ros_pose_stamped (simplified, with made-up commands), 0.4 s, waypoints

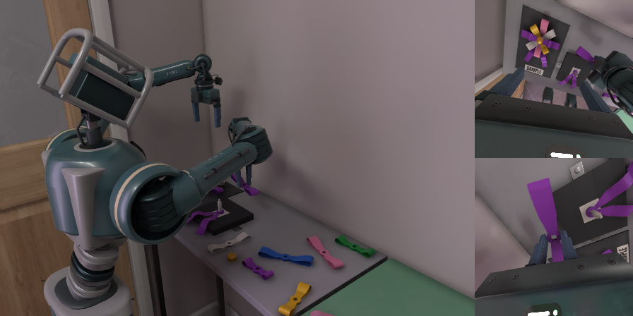R 537 13 114, 2 0 -100, -94 34 -2, 26. L 522 181 316, 0 0 -100, 0 -100 0, 110. Base. Camera -333 -920 689, 63 69 -35, 73 -68 -4
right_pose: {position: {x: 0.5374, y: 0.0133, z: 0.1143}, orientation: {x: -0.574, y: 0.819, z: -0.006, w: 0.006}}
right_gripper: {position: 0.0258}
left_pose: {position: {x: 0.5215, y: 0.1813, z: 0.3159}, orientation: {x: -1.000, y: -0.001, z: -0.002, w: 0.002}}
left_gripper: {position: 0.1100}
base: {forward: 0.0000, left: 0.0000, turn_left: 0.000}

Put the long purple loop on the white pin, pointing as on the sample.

right_pose: {position: {x: 0.4454, y: 0.0396, z: 0.1056}, orientation: {x: -0.656, y: 0.755, z: -0.002, w: 0.001}}
right_gripper: {position: 0.0201}
left_pose: {position: {x: 0.5216, y: 0.1814, z: 0.3160}, orientation: {x: -1.000, y: -0.001, z: -0.002, w: 0.002}}
